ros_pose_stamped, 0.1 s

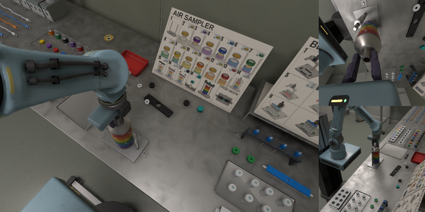R 430 96 202, 1 0 -100, 100 1 1, 28. Base. Camera 285 -125 664, 45 26 -86, 55 -83 4
pose: {position: {x: 0.4304, y: 0.0957, z: 0.2025}, orientation: {x: 0.705, y: 0.710, z: 0.003, w: 0.002}}
gripper: {position: 0.0281}
base: {forward: 0.0000, left: 0.0000, turn_left: 0.000}

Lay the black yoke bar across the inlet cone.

pose: {position: {x: 0.4322, y: 0.0954, z: 0.2055}, orientation: {x: 0.704, y: 0.710, z: 0.003, w: 0.002}}
gripper: {position: 0.0350}
base: {forward: 0.0000, left: 0.0002, turn_left: 0.000}
